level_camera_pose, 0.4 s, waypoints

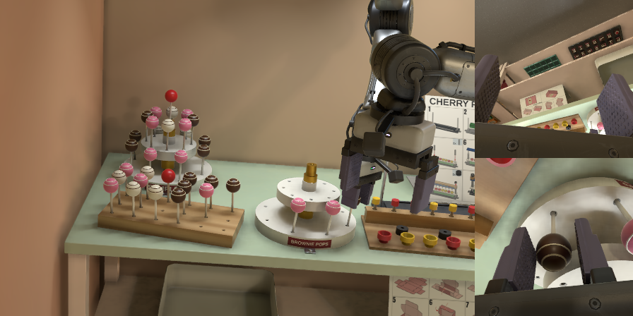R 322 626 1498, -5 100 -3, -70 -6 -71, 39. L 230 358 899, 0 100 0, -80 0 60, 94. Base. Camera 724, 3 34 94, 100 -8 0
R581656624495600497430494429039 L558590475500600500420500560094 B500500500

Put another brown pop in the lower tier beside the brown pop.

R580649624496600498431495428039
